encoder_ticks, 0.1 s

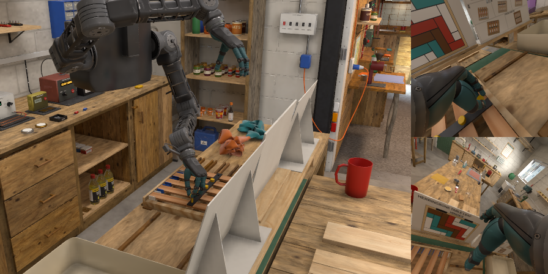R joints 121 17 -100 84 -95 77 -112, 592 9 590, 0 0 -100, 100 0 0, 96, tips 15 -12 123, 21 106 124, 4 106 125, -13 107 122. L joints 15 15 -55 96 -9 -58 68, 467 -42 102, 8 -28 -96, -100 0 -8, 9, tips 15 -34 124, 24 -56 125, 5 -59 125, -10 -43 56. Torso joints 603. Base. Camera 1385 -1105 866, -59 73 -35, 77 63 2
3424,2239,906,3006,971,2929,779,96,15,-12,123,21,106,124,4,106,125,-13,107,122,2215,2220,1417,3145,1947,1388,2823,9,15,-34,124,24,-56,125,5,-59,125,-10,-43,56,603,0,0,2048

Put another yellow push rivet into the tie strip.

3424,2239,906,3006,971,2929,779,96,15,-12,123,21,106,124,4,106,125,-13,107,122,2213,2218,1417,3136,1944,1397,2825,0,16,-49,119,22,-49,122,5,-51,122,-10,-43,56,603,0,0,2048
